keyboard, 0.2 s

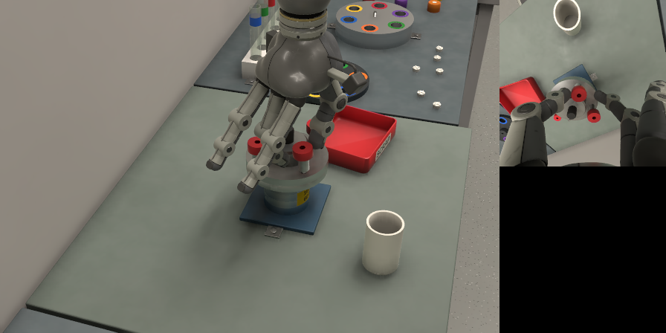R 57 557 779, 0 100 0, -78 0 -63, 42, tips 0 -34 176, 30 119 162, 0 31 178, -30 124 157. Camera 711, -1 61 79, 100 2 0

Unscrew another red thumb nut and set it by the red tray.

> d5 f3 w4 x2
